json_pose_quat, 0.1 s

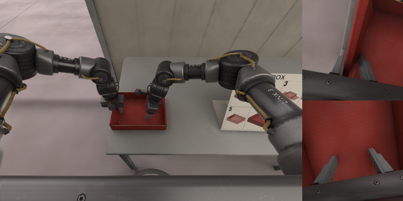R 489 19 817, 0 26 -97, 100 -1 0, 73. L 489 188 822, 0 0 -100, 0 -100 0, 29. Base. Head 0 55. Camera 119 0 1446, 58 0 -82, 0 -100 0
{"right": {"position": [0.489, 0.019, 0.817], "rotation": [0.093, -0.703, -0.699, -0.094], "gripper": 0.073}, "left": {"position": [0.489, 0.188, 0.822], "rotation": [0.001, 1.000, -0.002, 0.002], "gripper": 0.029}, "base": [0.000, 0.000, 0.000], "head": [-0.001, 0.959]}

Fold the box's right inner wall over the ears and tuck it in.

{"right": {"position": [0.489, 0.019, 0.808], "rotation": [0.092, -0.703, -0.699, -0.094]}, "left": {"position": [0.490, 0.192, 0.820], "rotation": [0.002, 1.000, -0.002, 0.000], "gripper": 0.019}}
